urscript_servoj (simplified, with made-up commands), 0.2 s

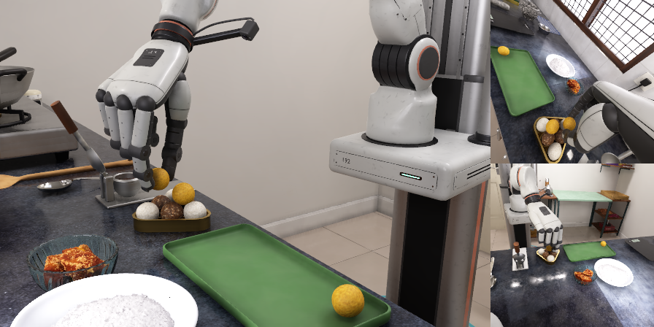R joints 8 23 98 26 34 -64, 721 -5 81, 1 0 -100, 93 36 1, 14, tips 21 42 176, 22 92 178, 9 63 95, -14 59 84, -31 58 76. Torso joints 459. Camera 1132 618 309, -66 -70 -28, -73 69 0
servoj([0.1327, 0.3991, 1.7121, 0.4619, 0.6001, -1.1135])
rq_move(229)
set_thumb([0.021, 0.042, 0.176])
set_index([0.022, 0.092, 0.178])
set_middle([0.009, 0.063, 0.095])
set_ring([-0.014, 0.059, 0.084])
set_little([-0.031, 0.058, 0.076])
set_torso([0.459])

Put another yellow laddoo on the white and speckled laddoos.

servoj([0.1297, 0.4167, 1.7296, 0.5078, 0.5641, -1.1437])
rq_move(255)
set_thumb([0.022, 0.047, 0.175])
set_index([0.022, 0.089, 0.177])
set_ring([-0.015, 0.060, 0.084])
set_little([-0.030, 0.058, 0.076])
